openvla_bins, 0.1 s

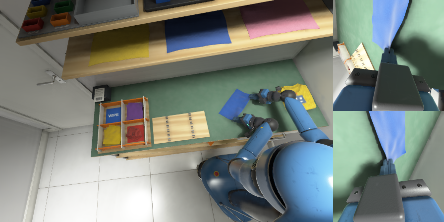R 596 -101 1071, -42 -8 90, -65 -66 -37, 3. L 461 56 1021, -43 -8 90, 65 66 37, 3. Base. Camera 1044, -11 -38 -92

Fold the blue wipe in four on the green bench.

130 130 129 129 127 128 4 130 130 129 129 127 128 4 128 128 128
